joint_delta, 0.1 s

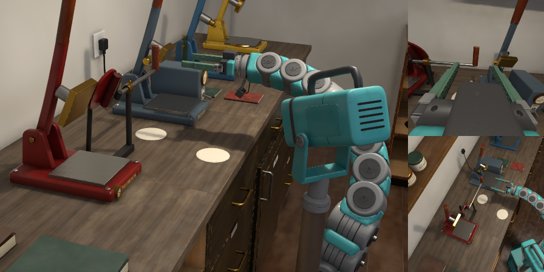R joints -26 -4 17 19 16 12 -47, 559 156 1049, 71 71 0, 71 -71 -1, 80. Torso joints 109. Camera -856 856 1485, 81 -43 -39, -46 -89 4

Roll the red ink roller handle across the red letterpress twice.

done
